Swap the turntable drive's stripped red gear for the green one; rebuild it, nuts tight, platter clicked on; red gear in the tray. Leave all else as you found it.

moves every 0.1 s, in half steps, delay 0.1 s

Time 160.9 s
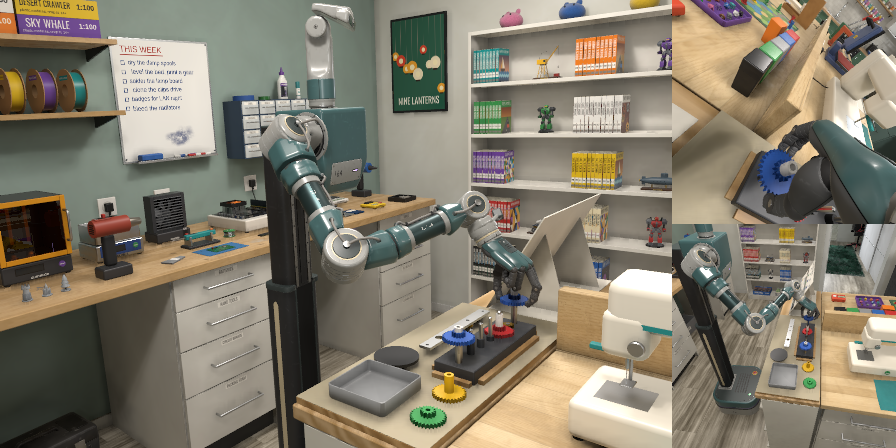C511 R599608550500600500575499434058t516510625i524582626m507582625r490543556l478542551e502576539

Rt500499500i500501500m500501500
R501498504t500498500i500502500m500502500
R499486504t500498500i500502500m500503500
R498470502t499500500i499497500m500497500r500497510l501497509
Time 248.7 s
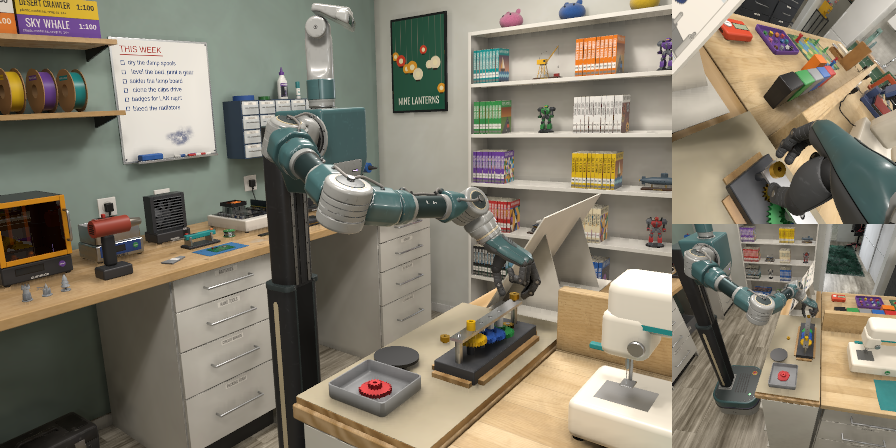C511 R598604551499600500599501488032t515523624i524570625m506570625r490540566l479539559e501539514

R502498502502428500500
R500498502502432500500
R502496502502432498500
R500498502500432498500
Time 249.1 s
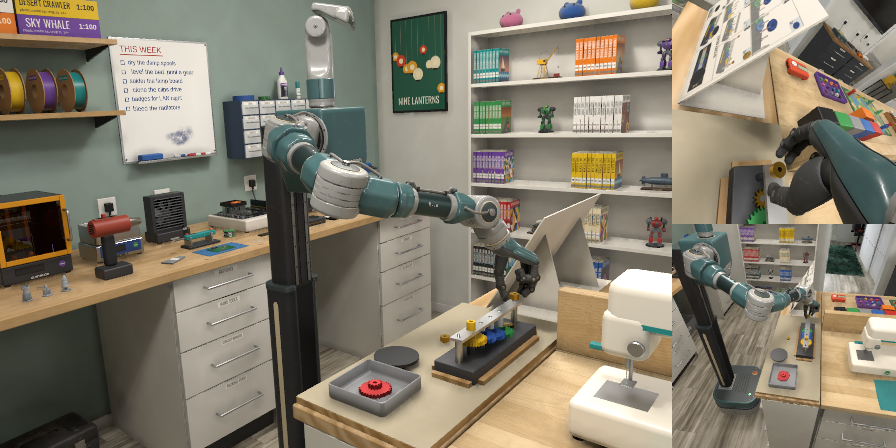C511 R598604551499600500591501540032t515523624i524570625m506570625r490540566l479539559e502536513

R501498504500428500500
R499500506502418500500
R499500506502410500500
R499498504502402500500
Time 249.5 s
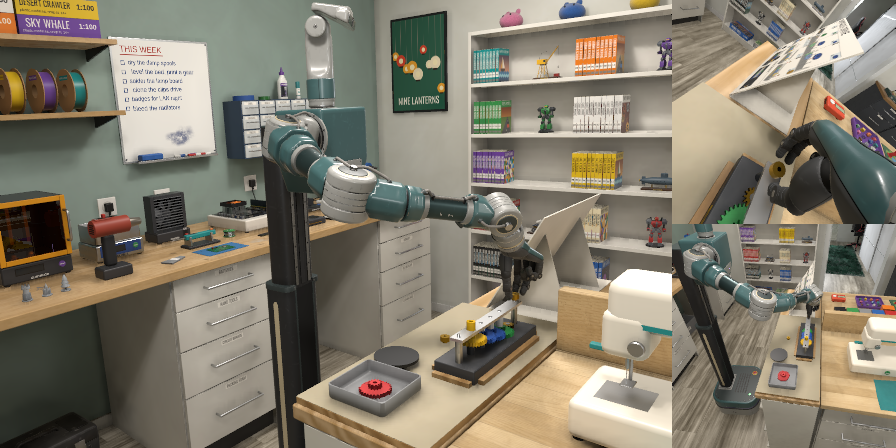C511 R598604550500600500556500583032t515523624i524571625m506570625r490540566l479539559e510541519

R501498504500396498500
R501498504500394498500
R499498504500392500500
R498498502500392500500
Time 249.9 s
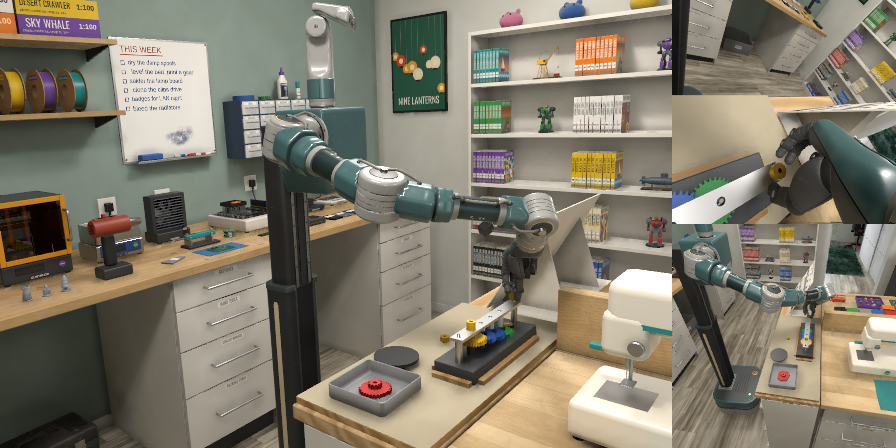C511 R599604551501600501484499599032t515523624i524571625m506570625r490540566l479539559e530540534

R498498502498398500500t500502500i500499500m500498500
R498504502496422501500t500508500i500493500m500493500
R496510503496450501500t500511500i500490500m500489500
R494508501498474500500t500510500i500490500m500494500
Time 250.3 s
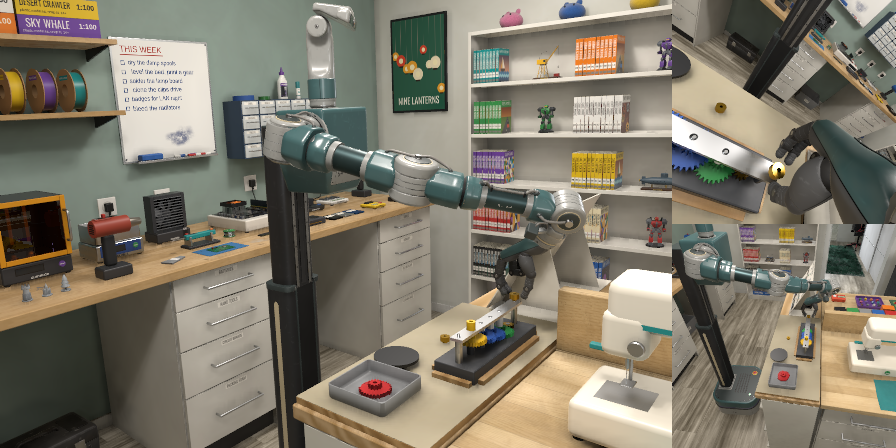C511 R599605551500600501428499569024t515527624i524567625m506566625r490540566l479539559e545538555

Rt500504499i499499500
Rt501511497i499497499m500496498r500500498l500500498
R494500501498502500500t502518493i498494497m500493496r500500497
R494500501498516500500t502518493i499492497m500492496l501500497
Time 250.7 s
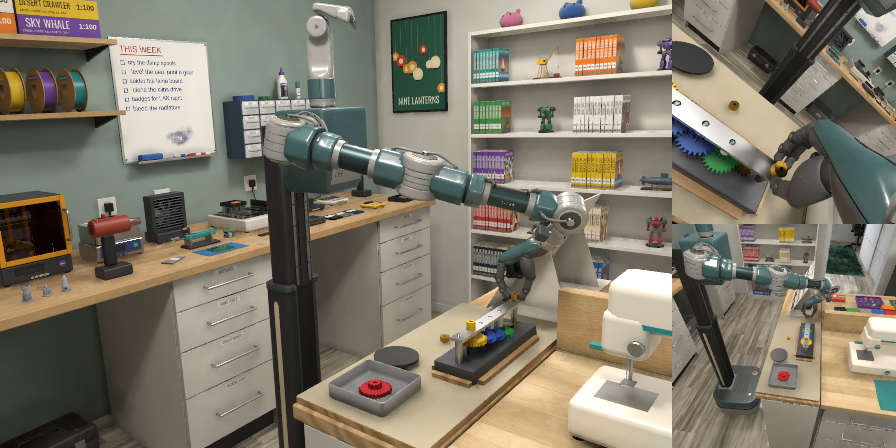C511 R599606551500600501423499564015t515532624i524563625m506562625r490540565l479540558e547537560

R494500503498534500500t502519493i499490497m500490496r500500497
R492498501498564498500r500500497l501501498e442508390
R492498501500592498500i498490497l500500498e419514373
R492498501500606500500t503518494m499493498r500500497l500500498e407522385
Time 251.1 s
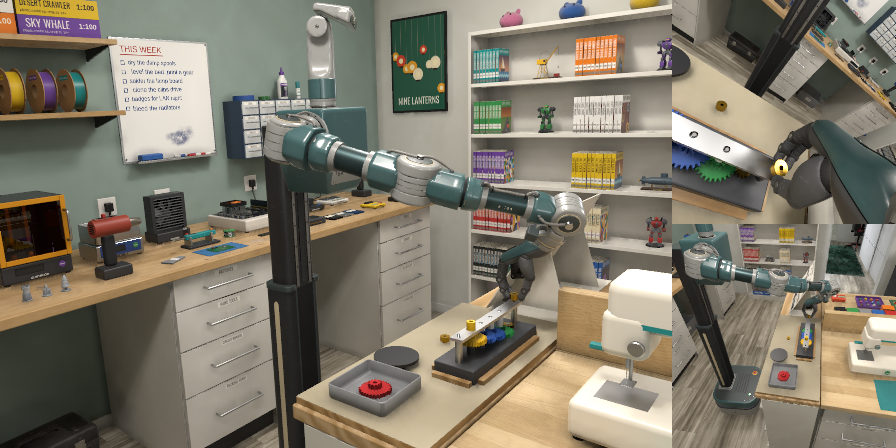C511 R599606551500600499449501586013t514533623i525562625m506560624r490540561l479540555e535539540

R494498503500608500500e402524402
R494500503500608500500t506519494m500492497r500501497l500501498
R495500505500606500500e404508430
R497500505500602500500
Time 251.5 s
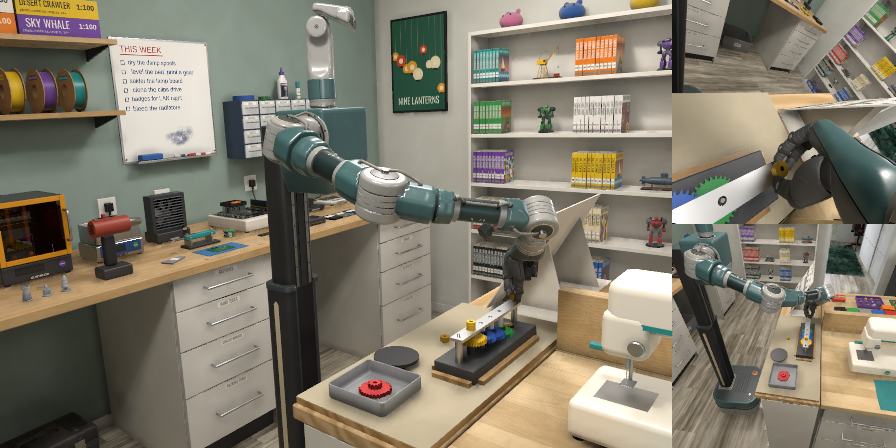C511 R599606550499600499524501597013t513533624i524562625m506560625r490540558l479540553e514542522

R497500505500596500500r500501499l500501498
R497500505500586498500e450478467
R497500505500576498500
R497502505500570500500r499501499
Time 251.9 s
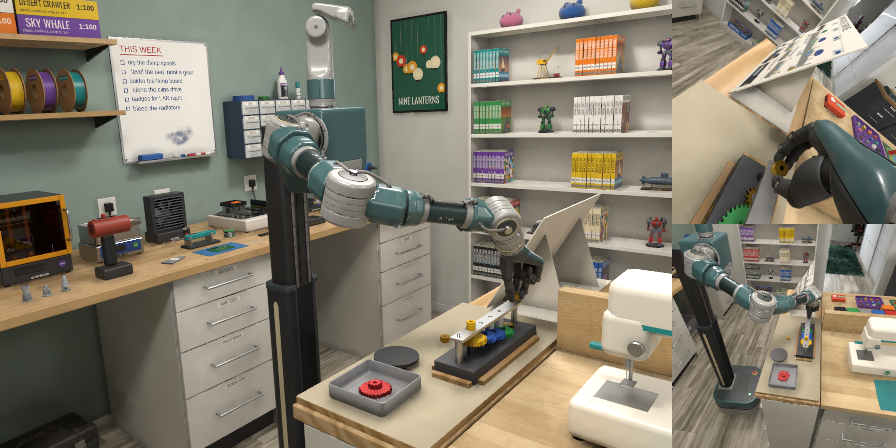C511 R599606550500600499579501561013t514534624i524562625m506560625r490542557l478542551e503538514

R499502504500568500500
R499502506498566500500
R499502506498566500500
R499502506500572500500
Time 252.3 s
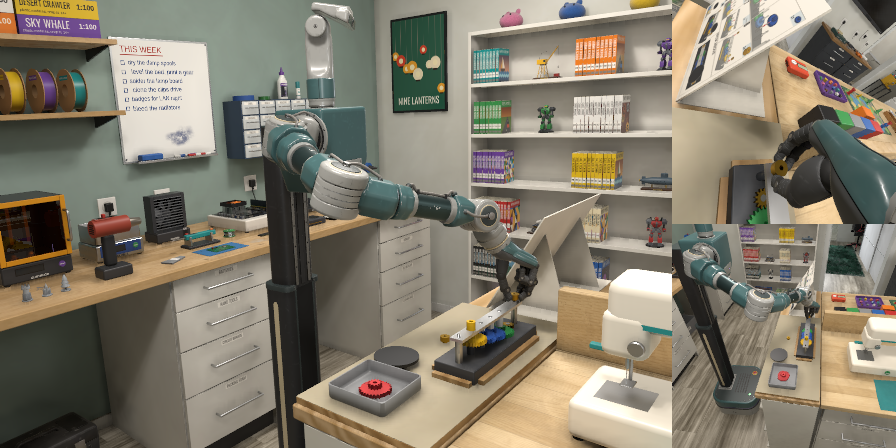C511 R598606550499600500599501517013t515534624i524562625m506560624r490542556l478542551e501538514

R501500504500586500500
R501500504498598500500
R501500504496604501500e551540541
R503500504496606499500
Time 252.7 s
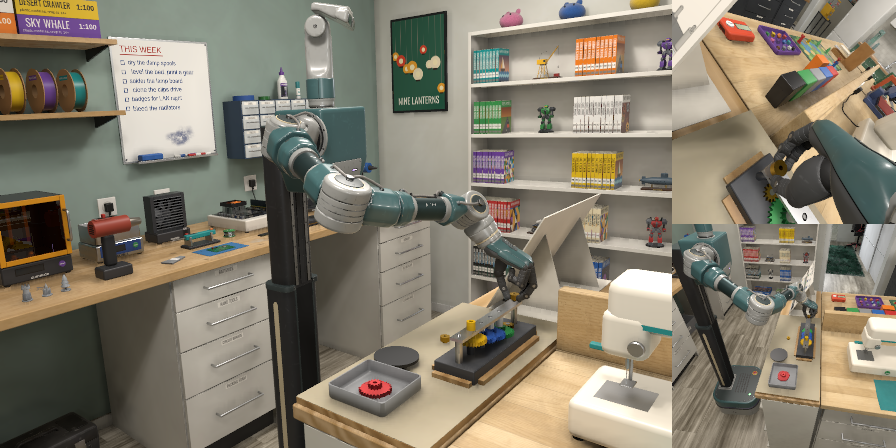C511 R598606550499600501589501454012t515533624i524562625m506559624r490542556l478542551e507546519

R503500504498608498500e568534558
R503500504498608500500
R502498502498608500500
R502498502496600501500t503513496i499494499m500497499e562522571
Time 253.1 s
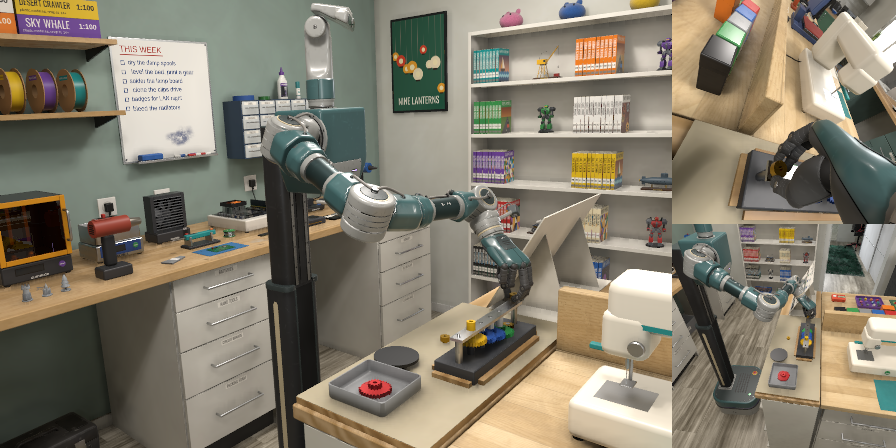C511 R598606551500600501531501405012t515533624i524562625m506558624r490542556l478542551e521554533

R502500502496574501500t501503499i500499500m500499500
R502498500498546500500t501500500i500501500m500501500e531496532
R500498500500522500500t501499500i500502500
Rt501499500i500503500m500502500
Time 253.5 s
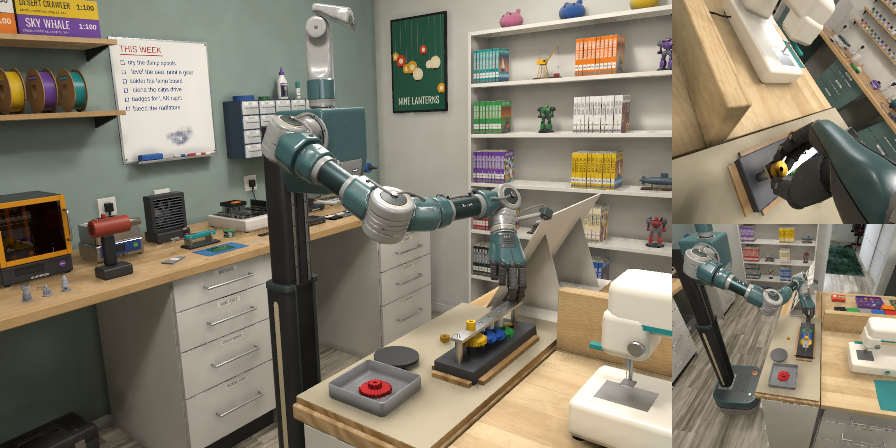C511 R598606551500600500484500401016t514530624i524562625m506560625r490542556l478542551e527554540

Rt501499500i500503500m500503500
Rt501494500i500507500m500509500r500499502l500499501
Rt501493499m500509500r501497503l501497503
Ri500504500r500499506l501498505
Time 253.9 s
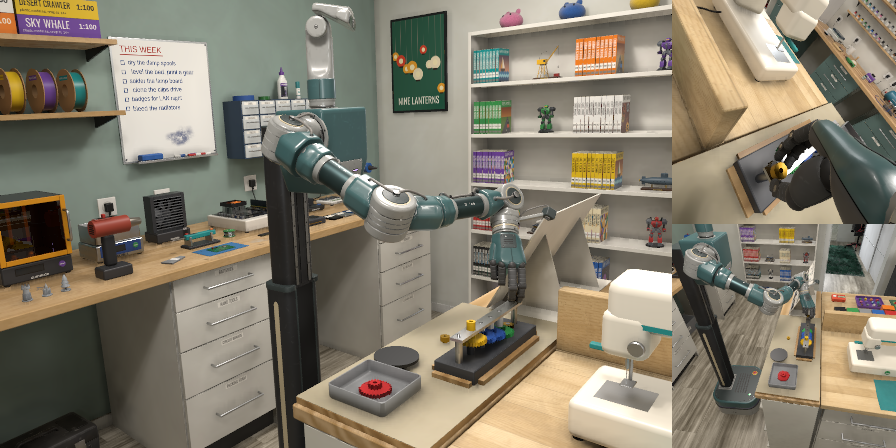C511 R598606551500600500483500401026t515526625i524568625m506566624r490541557l478541551e528554540

R500498502t500498500m500503501r500499504
R502498502r500500503l500500502
Rr500500502l500500502
Rt500501500r500500502
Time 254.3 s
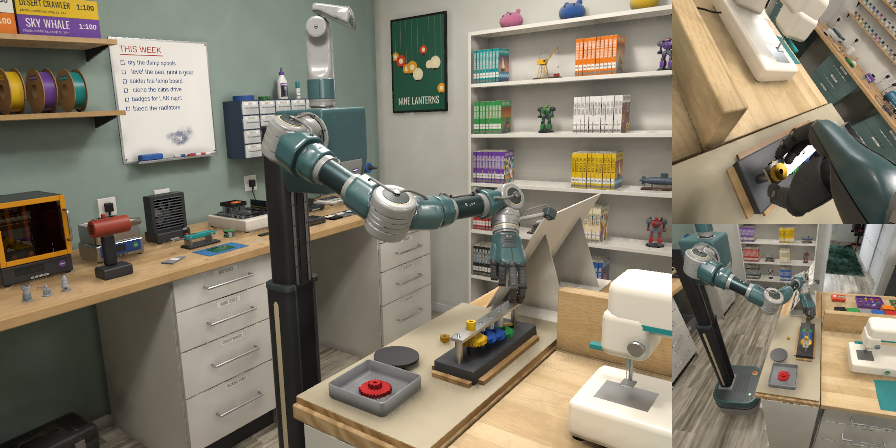C511 R599606550500600500483500401033t515522624i524570625m506571625r490540562l478539556e528554540

Rr500500502
Rr500500502l500500502
R498494502500490500500r500500502
R500488502500474500500
R500488502500444500500l501500501
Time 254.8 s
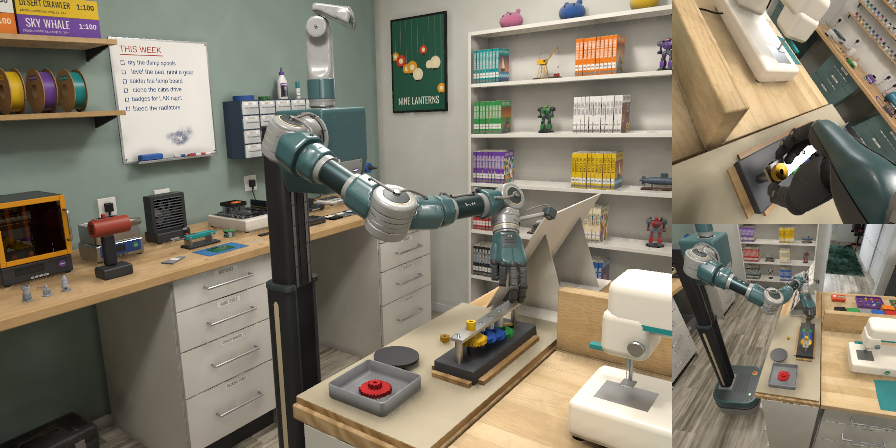C511 R599605550500600500489500401033t515523624i524570625m506571625r490540565l478539559e527553538

R498494502500416500500e454474438
R498498502500400500500
R498500502502394500500e435468431
R500500502502394500500
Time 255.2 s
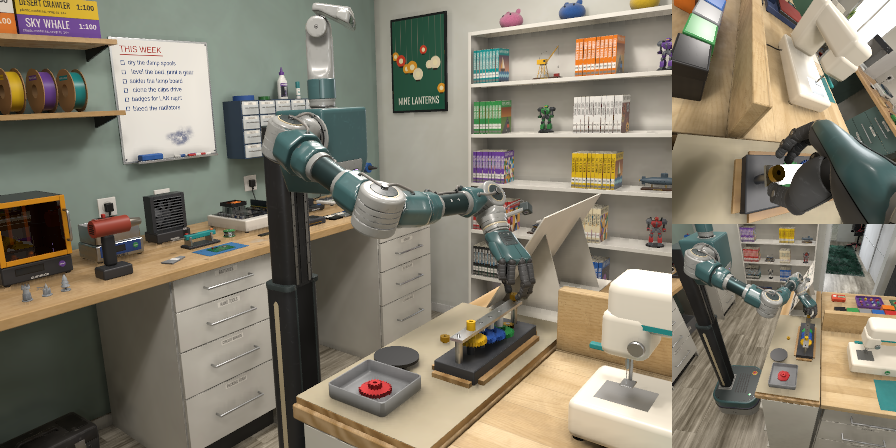C511 R599604551499600500549500413033t515523624i524570625m506571625r490540566l479539559e515547525

R500498502502394500500e433466444
R501498504502396498500
R499500504502398498500e454458463
R500498502502406500500e478446473
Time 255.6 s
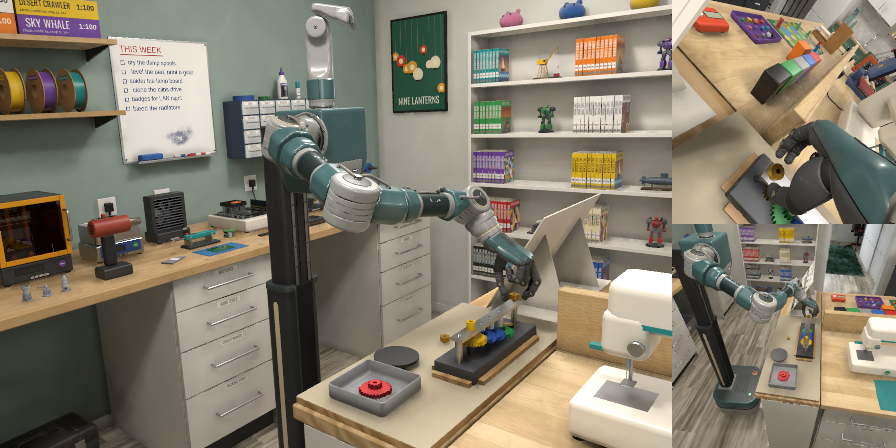C511 R599604551499600499596501472033t515523624i524570625m506571625r490540566l479539559e503540515

R502496500502422500500
R502498502504432499500
R500500502504434499500
R502496502502436498500
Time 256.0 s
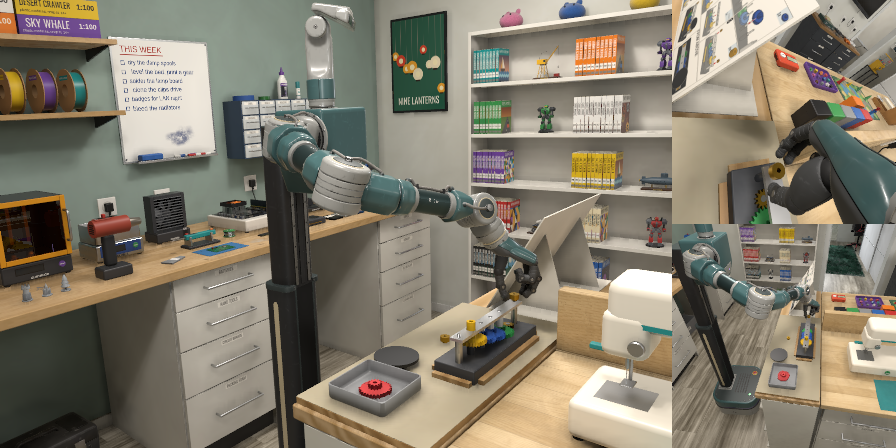C511 R599604551499600500596501529033t515523624i524570625m506571625r490540566l479539559e503533513

R501498504500436498500
R499498506500432500500
R499498504502422500500e529552530
R499498504502412500500
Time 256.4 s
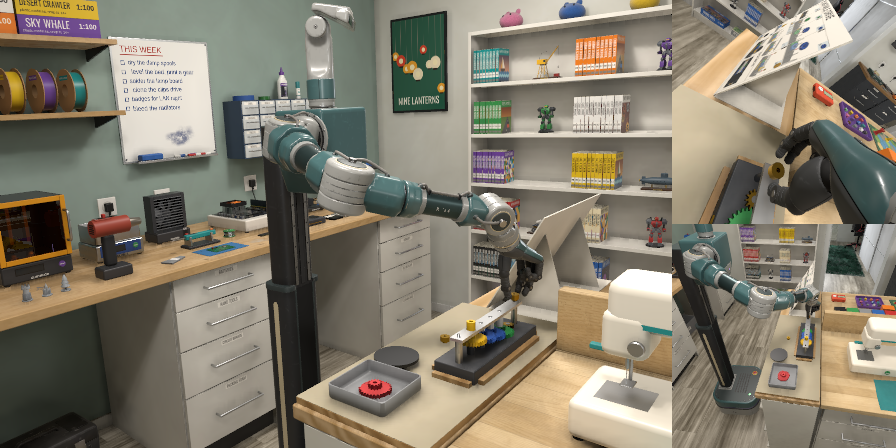C511 R599604550499600499571501570033t515523624i524570625m506571625r490540566l479539559e507539517

R499502504502402500500
R501498504500396498500
R501498504500394498500
R499498504500394500500e607476591
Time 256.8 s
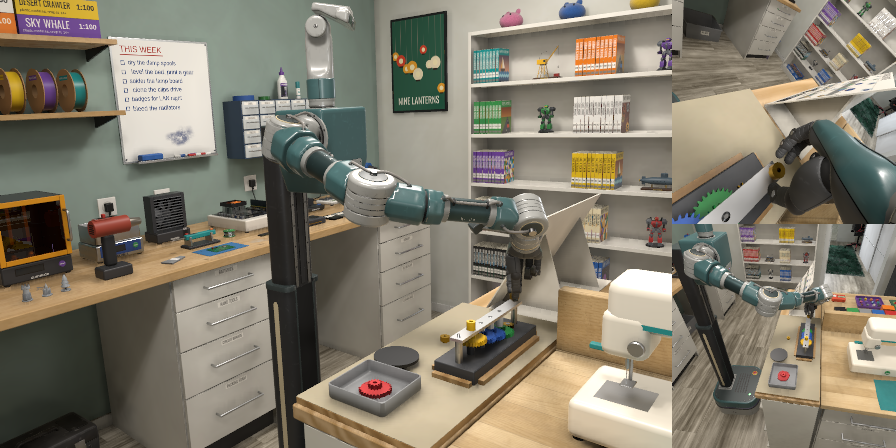C511 R599604550500600500507500600033t515523624i524570625m506571625r490540566l479539559e524542529

R498498502498392500500
R500496500498394498500t500501500i500499500m500498500
R498500502498420500500t500507500i500494500m500492500
R496506503496450501500t500512500i500489500m500488500
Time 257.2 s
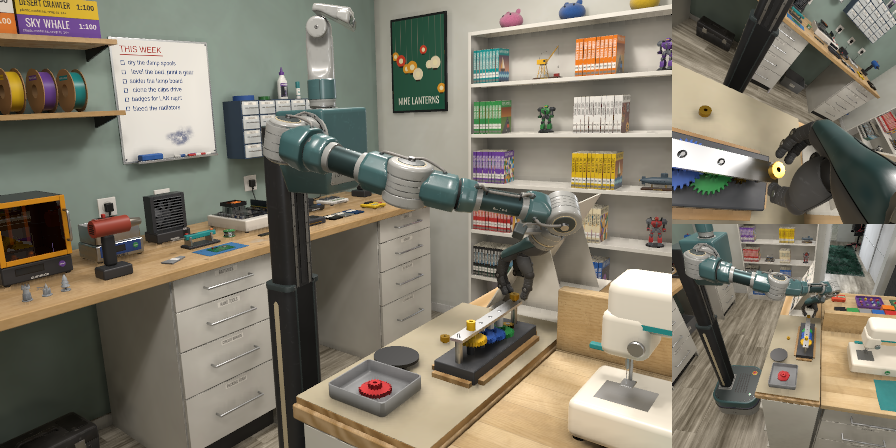C511 R599604551500600502437499577031t515524624i524570625m506569625r490540566l479539559e543537551

R494508501496470501500t500501500i500499500m500499499e544498611
R492504501498484500500t500506498i499498499m500497498r500500499l500500499e530498586
Rt501511496i498494498m500494497r500500497l500500497e510498537
Rt502521493i498489497m500489496
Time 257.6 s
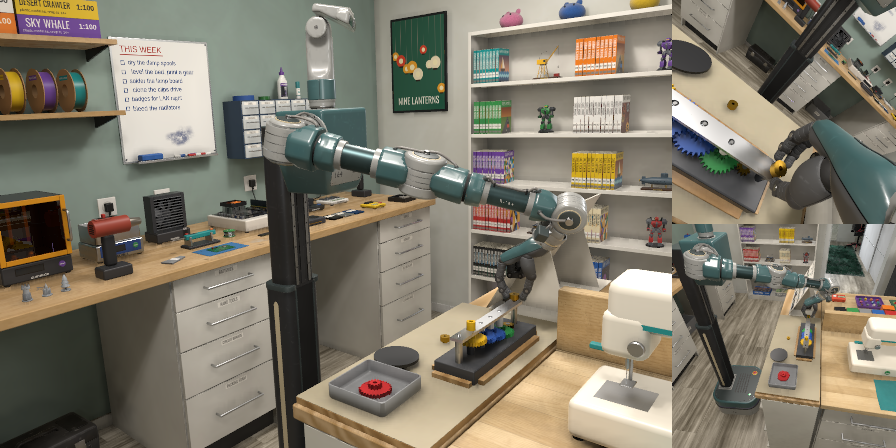C511 R599606551500600501423499564018t515531624i524564625m506563624r490540565l479539559e549537566

R496498501498504500500t502518495r500500497l501500497e492500485
R496498499498518500500t502515496i499492498m499494498r500500497l501501498e479504447
R496500499498540500500t503515495i499491498m499493498l501501498e454506398
R492500499498568500500t503515494i498489496r500500497l500500498
